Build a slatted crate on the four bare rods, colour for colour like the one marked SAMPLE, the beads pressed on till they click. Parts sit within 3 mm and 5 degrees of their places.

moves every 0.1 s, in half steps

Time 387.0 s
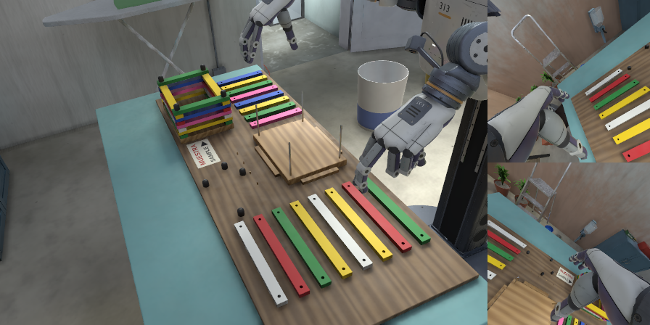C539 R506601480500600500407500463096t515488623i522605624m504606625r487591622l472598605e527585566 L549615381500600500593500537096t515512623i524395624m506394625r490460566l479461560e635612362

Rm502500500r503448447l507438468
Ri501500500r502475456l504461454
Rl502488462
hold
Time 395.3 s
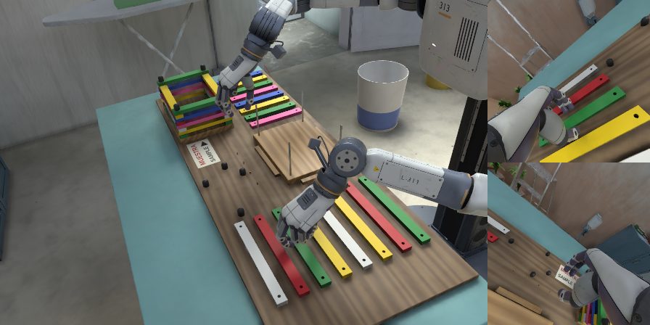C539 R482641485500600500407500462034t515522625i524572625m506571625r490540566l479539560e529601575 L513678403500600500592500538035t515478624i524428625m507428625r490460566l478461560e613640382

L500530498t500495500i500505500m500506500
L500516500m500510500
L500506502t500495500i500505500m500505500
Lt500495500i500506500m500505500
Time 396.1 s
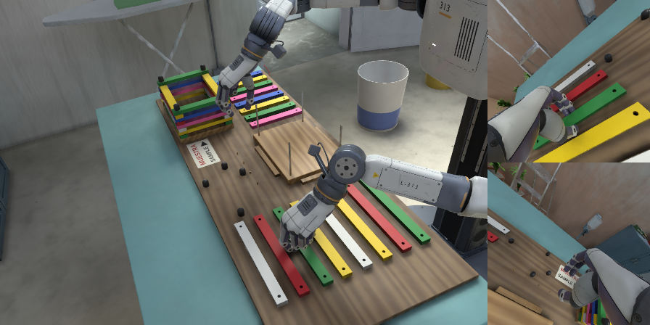C539 R482641485500600500407500462034t515522625i524572625m506571625r490540566l479539560e529601575 L513681403500600500592500538022t514473625i524437626m507437626r490460566l478461560e613642383

L499468506t503481494i499508497m499508496l501500497
L503438521t502481494i498509497m500509496r500500497
L511418536t502481494r500500497l501500497
L515406553r500500497e474472496
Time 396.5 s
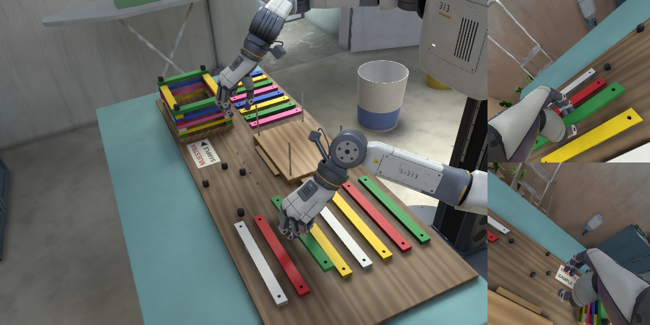C539 R482641485500600500407500462034t515522625i524572625m506571625r490540566l479539560e529601575 L513673405500600500592500538019t515471624i524437625m506437625r490460563l479461557e611639383

L515408561r500500497l501500498e467470501
L517408565i499510497r500500497l500500498
L519408567l500500498
L520414574r500499497l500500498
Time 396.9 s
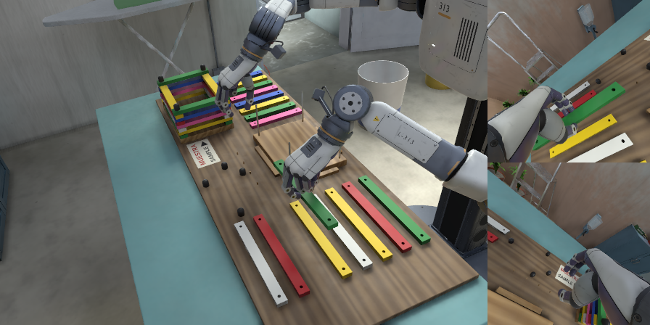C539 R482641485500600500407500462034t515522625i524572625m506571625r490540566l479539560e529601574 L517653419499600500592501538019t515471624i524437625m507437625r490460559l479461554e605634384

L521428582
R500500500 L525452594t501482494l500499498
L527478605
L530496611r499499499
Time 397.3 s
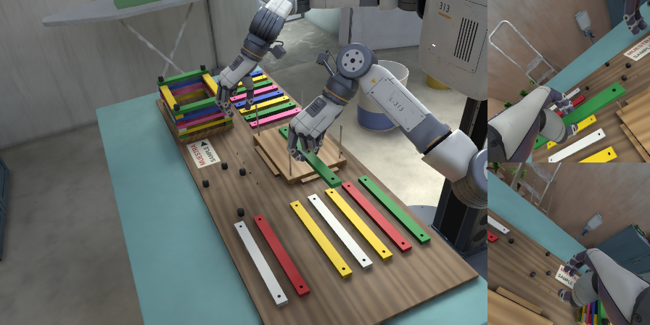C539 R482641485500600500407500462034t515522625i524572625m506571625r490540566l479539560e529601574 L522642437500600500592500538019t514471624i524437625m507437625r490459557l479460552e595631391

L530502613e456500554
L530504613i499509497l500499499e453478546
L528502611r500499499e450456537
L530504611e446440541
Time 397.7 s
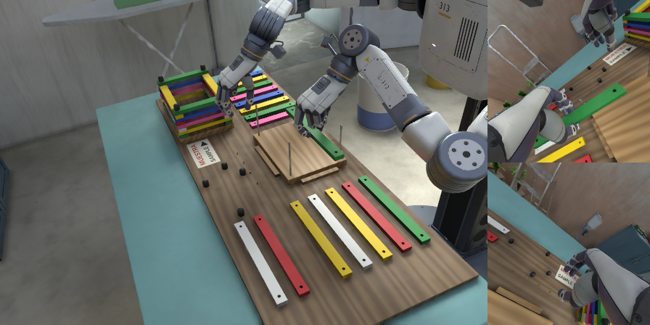C539 R482641485500600500407500462034t515522625i524572625m506571625r490540566l479539560e529601574 L527643459500600500592500538019t514471624i524438625m507437625r490458557l478459551e586628401

L530504611e447434545
L530504611e448430555
L529502609e450428564
L529502607e454420570
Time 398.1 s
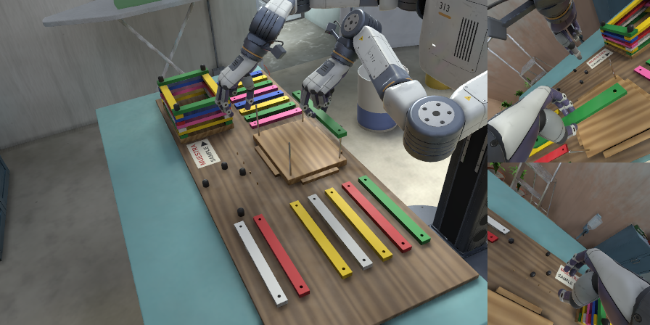C539 R482641485500600500407500462034t515522625i524572625m506571625r490540566l479539560e529601574 L533644481500600500592501538019t514471624i524438625m507437625r490458556l478459551e575614412

L526504597e461422571
L520514570e476442555
L510522540e489466531
L504518517e494482511
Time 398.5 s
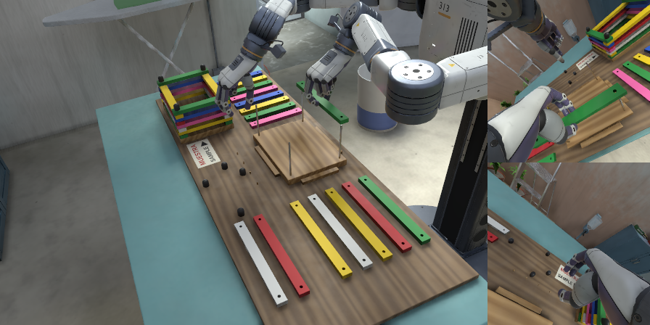C539 R482641485500600500407500462034t515522625i524572625m506571625r490540566l479539560e529600574 L537646496500600499592500538019t514471624i524438625m507437625r490458556l478459551e570602423

hold
hold
hold
hold
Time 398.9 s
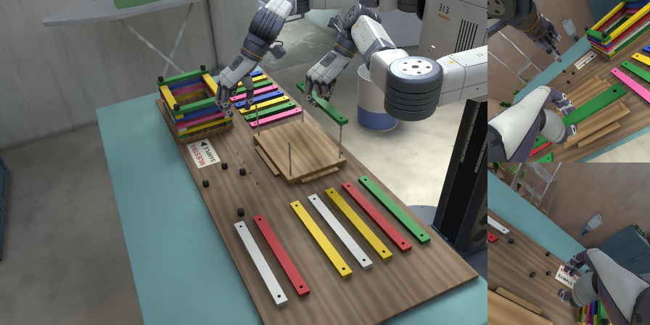C539 R482641485500600500407500462034t515522625i524572625m506571625r490540566l479539560e529601574 L537647497500600500592500538019t514471624i524438625m507437625r490458556l478459551e569601423

L500504498e501492494
L499508496502498500500e501488492
L499514496t503481494i498509497r500499500l500499500
L500520498
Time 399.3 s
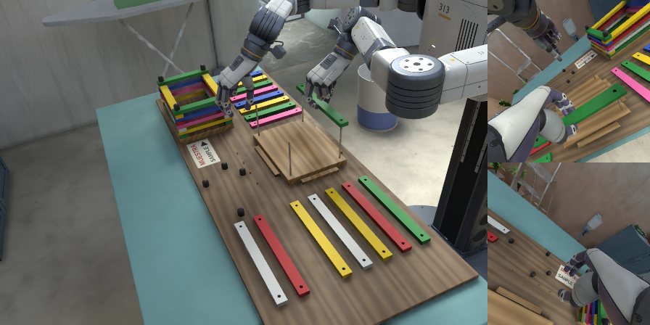C539 R482641485500600500407500462034t515522625i524572625m506571625r490540566l479539560e529601574 L537649496500600501592500539019t514471624i524438625m507437625r490458556l478459551e569600423

L500528500
L500538500
L500560500
L500578500e506552501
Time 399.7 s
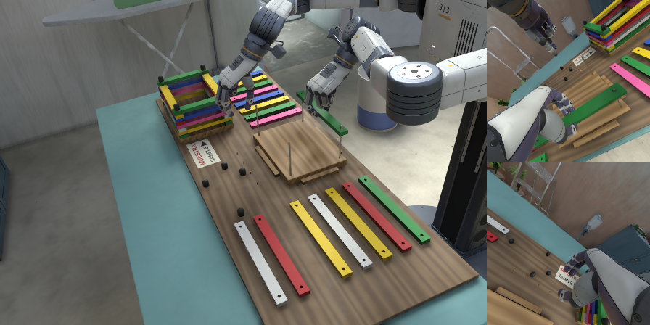C539 R482641485500600500407500462034t515522625i524572625m506571625r490540566l479539560e529601574 L537655496500600501592500539019t514471624i524438625m507437625r490457556l478458551e570605423

L500588500e514582502
L500586498e522600501
L500570498e524590501
L500550500t502486496i499507498m499507498e520566501
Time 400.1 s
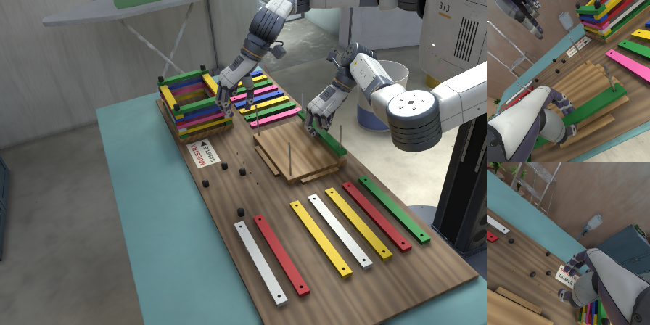C539 R482641485500600500407500462034t515522625i524572625m506571625r490540566l479539560e529601574 L537672496500600501592500539019t514471624i524438625m507437625r490457556l478458551e573622423

L500526500t501495499i500502499m500502499e512536502
L500514500t500501500i500499500m500499500
Lt500503500i500497500m500497500
Lt500505500i500495500m500495500
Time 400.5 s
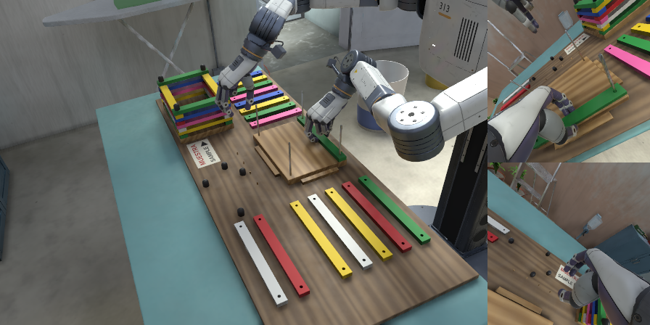C539 R482641485500600500407500462034t515522625i524572625m506571625r490540566l479539560e529601574 L537677496500600501592500539023t514474624i524436625m507436625r490457556l478458551e575626423

Lt501506500i500491500m500491500r500501502l500502503
L500500500t501504500i500491500m500491500r500502506l500501503
Li500492500m499492500r500501504l501502506
L500490500r500501503l501501503
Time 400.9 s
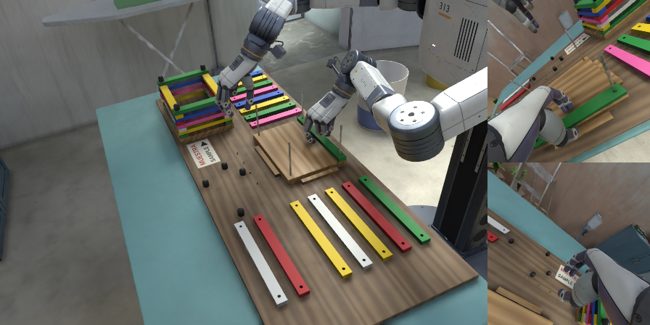C539 R482641485500600500407500462034t515522625i524572625m506571625r490540566l479539560e529601574 L537677496500600501592500539036t515478624i524428625m507428625r490459560l478459553e575626423

L501472496i500501501m499497501r500500502l501502504
L498448484m500502501l501501503
L495428463500502500500i500503500m500503500r500500502
L494416441r500500502l500500502
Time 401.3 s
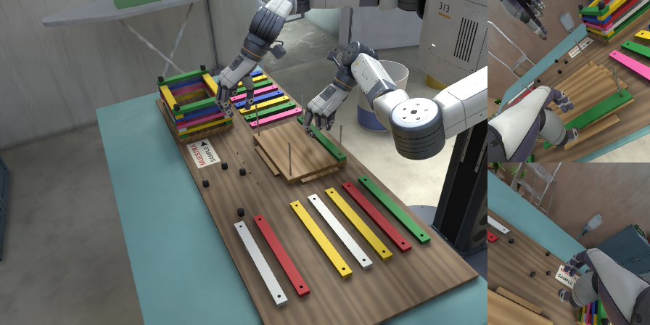C539 R482641485500600500407500462034t515522625i524572625m506571625r490540566l479539560e529601574 L537668493500600501592500539037t515479624i524427626m506426625r490459563l479461558e574622420

L493416424500502500500m500502500r500500502e511444427
L493422410500502500500r500500502e516418417
L490428404500504500500e530422405
L491438398498504498500r500501501e541444409
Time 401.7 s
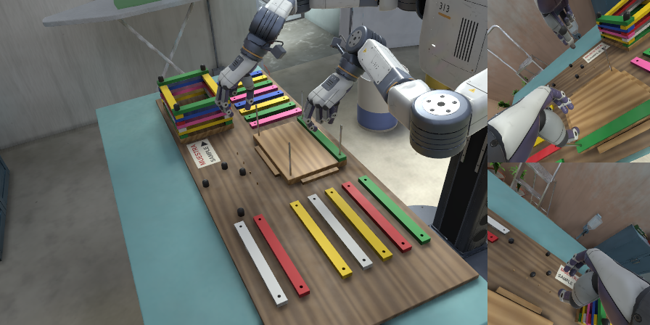C539 R482641485500600500407500462034t515522625i524572625m506571625r490540566l479539560e529601574 L535652476499600501593501537036t515479624i524428625m506428625r490459565l479461559e578609404

L489452391500504498500e556468407
L488468385500504500500e566478408
L489480381500504500500
R507498495 L491488381498504500500
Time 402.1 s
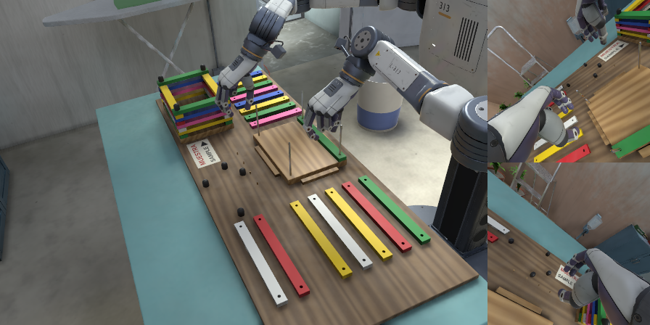C539 R482641485500600500407500462034t515522625i524572625m506571625r490540566l479539560e529601575 L533645454500600501594500534036t515479624i524428625m506428625r490460566l479461559e590604386

R520494487 L489492379500504500500
R542494472 L489494381500504500500
R567498455 L487494379500504500500
R587504442 L489494379
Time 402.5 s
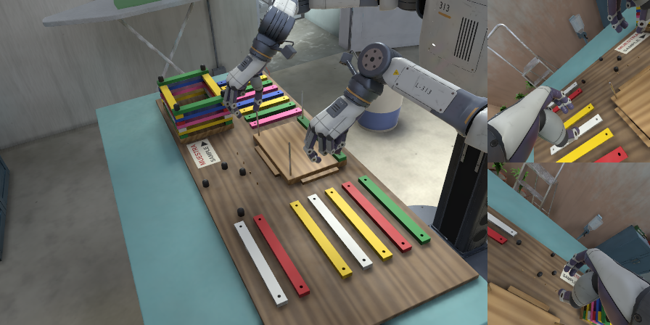C539 R489640480500600500407500462034t515522625i524572625m506571625r490540566l479539560e528601572 L531643430500600500595500531036t515479624i524428625m506428625r490460566l479461559e607604372

R596508435e487500448 L489494381500504500500
R599510431e487498437 L489492381
R599512433e488498428 L490494387500504500500
R599516433 L490494402
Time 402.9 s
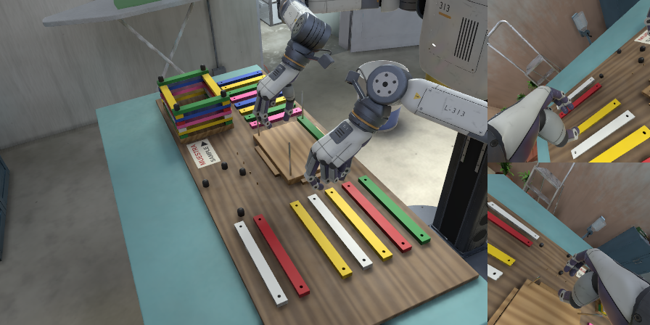C539 R509642467500600500407500462034t515522625i524572625m506571625r490540566l479539560e526601560 L529642407500600501596499529036t515479624i524428625m506428625r490460566l479461559e621603365

R599522433 L493496424
R596528435 L494496455498502502500
R596536437
R596540437 L501500496
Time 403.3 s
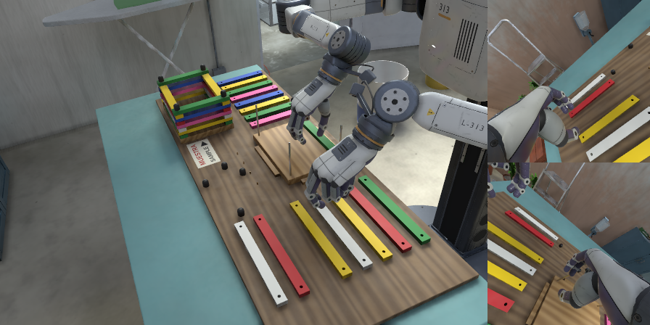C539 R526647456500600500407500462034t515522625i524572625m506571625r490540566l479539560e525604543 L528641396500600500596500528036t515479624i524428625m506428625r490460566l479461559e625603364

R592542438e515524407
R592544436e522524404 L500500500
R594544437e528524403
R594544437
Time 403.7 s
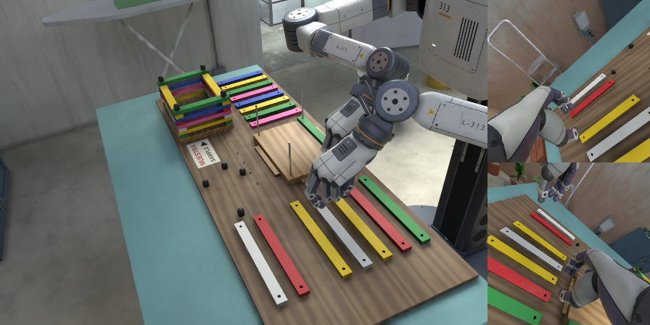C539 R547656442500600500407500462034t515522625i524572625m506571625r490540566l479539560e529609525 L528641396500600500596500528036t515479624i524428625m506428625r490460566l479461559e625603364

R596544437
R591544440
R587546442
R567546455e543524438
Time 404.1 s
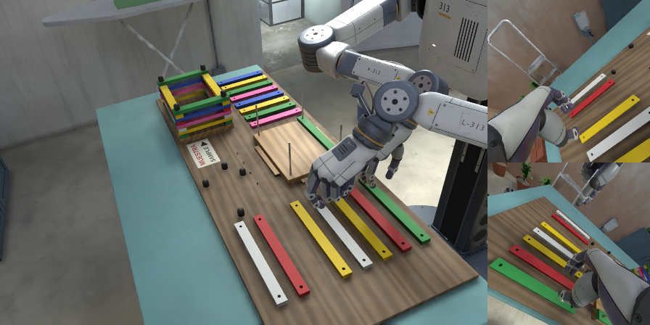C539 R565665430500600500407500462034t515522625i524572625m506571625r490540566l479539560e539617506 L528641396500600500596500528036t515479624i524428625m506428625r490460566l479461559e625603364

R540546473e531530466
R518536490e515530492
R504520499e508522499
hold
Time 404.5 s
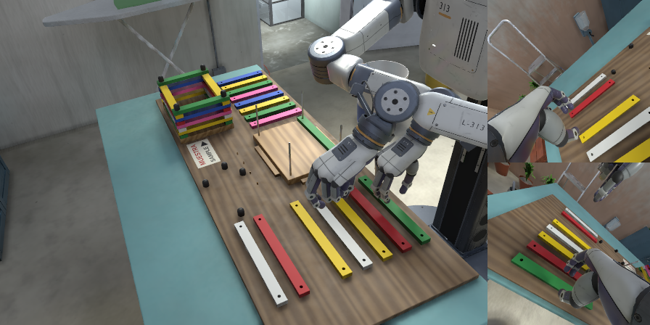C539 R570672426500600500407500462034t515522625i524572625m506571625r490540566l479539560e543622502 L528641396500600500596500528036t515479624i524428625m506428625r490460566l479461559e625603364

hold
hold
R500510500
R500522500e507528505
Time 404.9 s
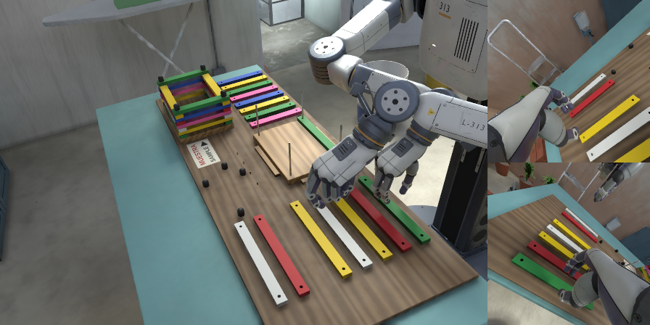C539 R570672426500600500407500462034t515522625i524572625m506571625r490540566l479539560e543622502 L528641396500600500596500528036t515479624i524428625m506428625r490460566l479461559e625603364

R500536500e513546510
R500540498e516554512
R500538498e517546510
R500530498t500506500i500496501m500495500e515536508
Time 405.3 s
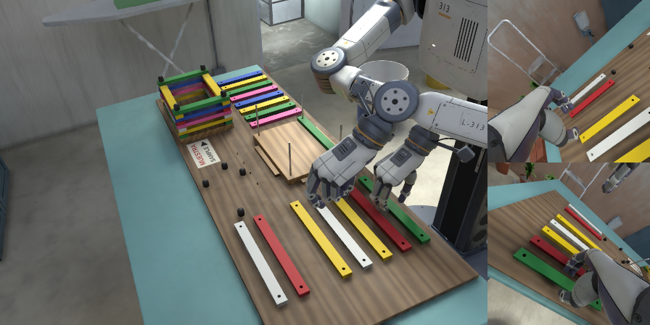C539 R570680426500600500407500462034t515522625i524572625m506571625r490540566l479539560e546631504 L528641396500600500596500528036t515479624i524428625m506428625r490460566l479461559e625603364

R500518502i500490501
Rt500506500i500490500m500495500
Rt500505500m500495500
R498504502t500501499i500498499m500501500
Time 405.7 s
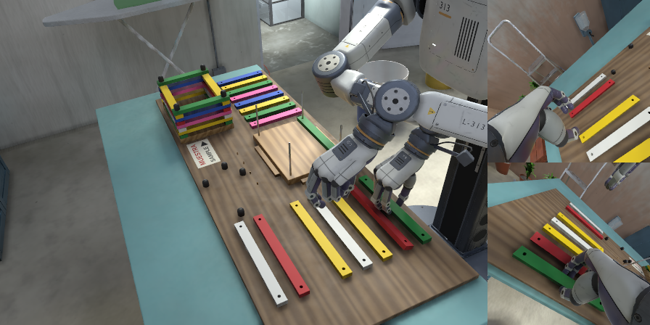C539 R571681426500600500407500462022t515528625i524564626m506565625r490540566l479539560e547633505 L528641396500600500596500528036t515479624i524428625m506428625r490460566l479461559e625603364

Rt500509498i499495499m500498499r500500498l500500499
R498500502t501516495i499492497m500495497r500500497l500500497
R498486502t501521494i498489497m500492497
R495466505t502519494r500500497l501500497
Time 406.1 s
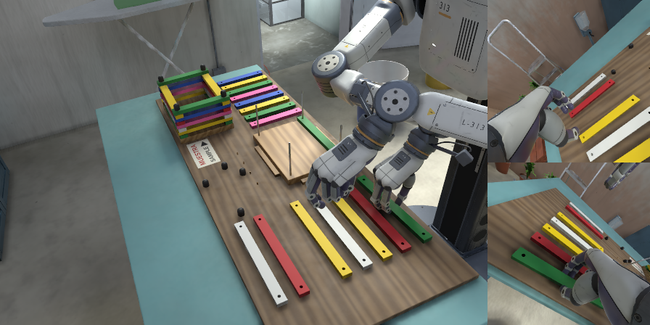C539 R570681426500600500407500462019t515530624i524563625m506565624r490540564l479539558e547633505 L528641396500600500596500528036t515479624i524428625m506428625r490460566l479461559e625603364

R484438514i498489497m500492497r500500497l501501497
R470420524e467458518
R457408534r500500497l500500498e450424527
R450406541r500500497l500500498e441390534
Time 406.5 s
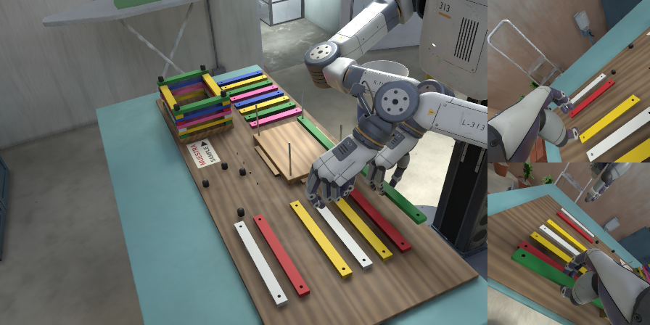C539 R565667431500600500407500462019t515530624i523563626m507564624r490540561l479540555e541625508 L528641396500600500596500528036t515479624i524428625m506428625r490460566l479461559e625603364

R447406543e444374540
R447410545e452380552
R438424552t503519494r500501498l500501498e460402567
R428444562e466436584
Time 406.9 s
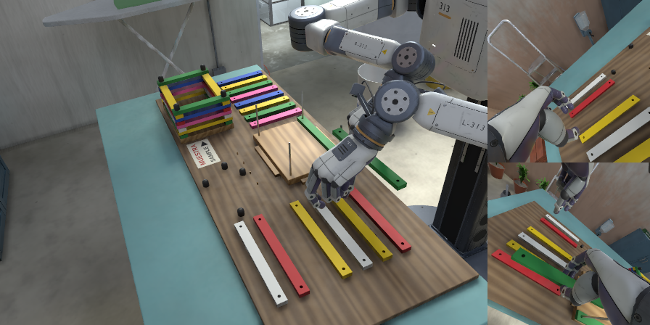C539 R556651438500600500407500462019t515530624i523563626m507564624r490540559l479540553e530602518 L528641396500600500596500528036t515479624i524428625m506428625r490460566l479461559e625603364

R417470569
R413488572m499492497r500501499l500501499
R411498574
R413500574e491498608
